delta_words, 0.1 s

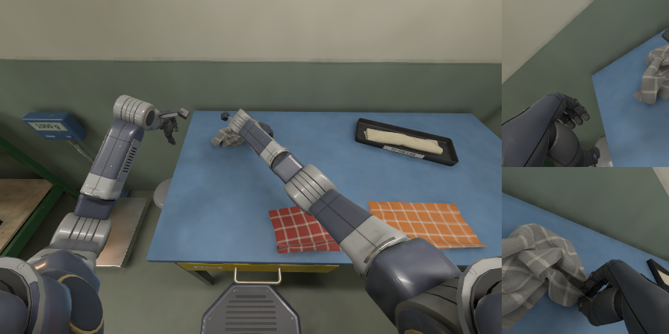R 34 589 593, 4 100 6, 57 -8 82, 0, tips 16 43 122, 21 57 125, 4 58 124, -13 54 122, -28 56 109. L -278 470 510, -1 99 10, 16 10 -98, 46, tips 15 -17 124, 21 -77 125, 4 -77 125, -13 -78 122, -28 -80 109. Base. Head 0 52. Camera 1463, 0 79 61, 100 0 0

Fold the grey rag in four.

R right 1 near 1 tipaway 0t501508497i500492498m500497499r500499500l500500500 L right 0 open 1t500500500i500500500m500500500r500499500l500499500 B500500500
